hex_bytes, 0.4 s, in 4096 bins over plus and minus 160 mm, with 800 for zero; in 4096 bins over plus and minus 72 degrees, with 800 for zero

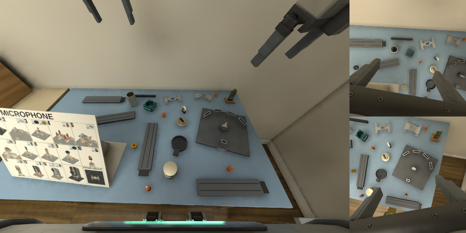R 249 124 298, -12 95 28, 93 0 38, 110. L -197 85 489, 6 96 28, 98 0 -21, 110. Base. Head 0 50. Camera 534, 0 77 64, 100 0 0

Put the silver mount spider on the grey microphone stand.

8008008008008008000007F57F57F780080080000093F7FB7D9800800
